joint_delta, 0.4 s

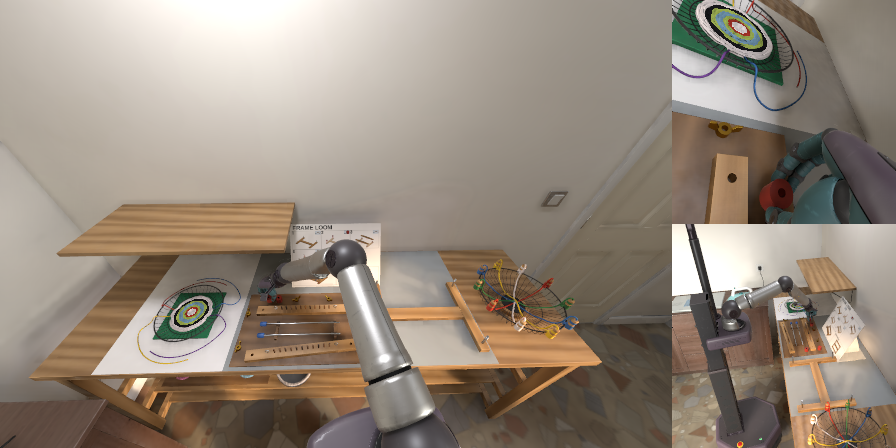R joints -7 76 28 65 -8 13 -37, 654 312 48, 0 0 -100, 62 79 0, 18, tips 15 31 124, 24 65 125, 6 62 124, -10 40 61, -21 40 54. Torso joints 850. Base. Camera 30 140 889, 78 -15 -60, -19 -98 0

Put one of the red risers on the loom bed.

R683401565722471450432485t502518494i498488497m500493497r500501497l500501498 B500500500
